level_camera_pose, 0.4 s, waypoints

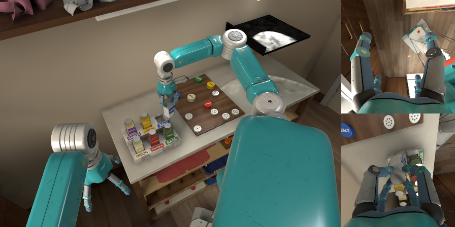R -47 705 699, 1 100 0, -51 0 -86, 27, tips 0 -20 122, 20 0 122, 0 21 122, -21 0 122. L -214 571 255, 0 100 0, 36 0 93, 126, tips 0 73 123, 73 0 123, 0 -73 123, -73 0 123. Base. Camera 1659, -4 75 66, 100 5 0
R488676425501600500449500414027t500500500i500500500m500500500r500500500 L447643314500600500536500593126t500500500i500500500m500500500r500500500 B500500500

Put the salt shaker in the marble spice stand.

R478680424500600501427501432013t500522487i468500479m500469480r532500479
